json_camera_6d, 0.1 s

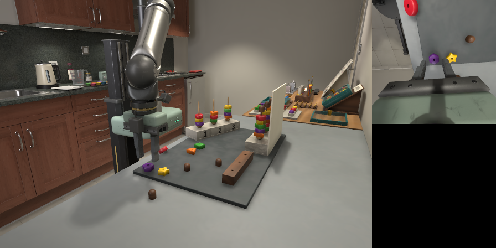R -105 85 641, 2 96 29, 87 13 -48, 41. Base. Camera 314, -2 -96 -28
{"arm": {"position": [-0.105, 0.085, 0.641], "rotation": [0.497, -0.257, 0.829, 0.868, 0.127, -0.480], "gripper": 0.041}, "base": [0.000, 0.000, 0.000]}

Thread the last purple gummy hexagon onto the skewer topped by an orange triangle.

{"arm": {"position": [-0.105, 0.099, 0.645], "rotation": [0.497, -0.257, 0.829, 0.867, 0.127, -0.481], "gripper": 0.041}, "base": [0.000, 0.000, 0.000]}
